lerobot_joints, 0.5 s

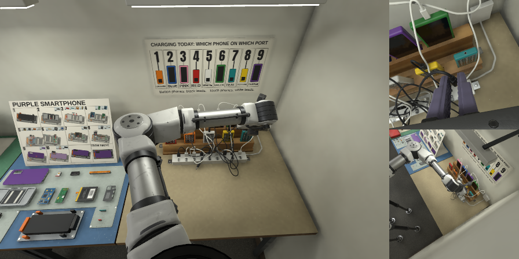R joints -26 88 92 108 -53 -79 -78, 791 -243 205, 58 -8 -81, -14 -99 0, 11. Torso joints 690. Base. Head -3 44. Camera 252 -4 725, 72 -3 -69, -5 -100 0
{"j1.pos": -26.2, "j2.pos": 88.3, "j3.pos": 92.3, "j4.pos": 108.3, "j5.pos": -52.7, "j6.pos": -79.4, "j7.pos": -78.1, "grip.pos": 10, "t1.pos": 689.9, "forward.pos": 0.0, "left.pos": 0.0, "turn_left.pos": 0.0, "pan.pos": -2.7, "tilt.pos": 43.9}

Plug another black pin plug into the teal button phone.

{"j1.pos": -16.9, "j2.pos": 85.6, "j3.pos": 98.3, "j4.pos": 98.9, "j5.pos": -35.5, "j6.pos": -79.3, "j7.pos": -91.1, "grip.pos": 0, "t1.pos": 688.5, "forward.pos": 0.0, "left.pos": 0.0, "turn_left.pos": 0.0, "pan.pos": -2.7, "tilt.pos": 43.9}
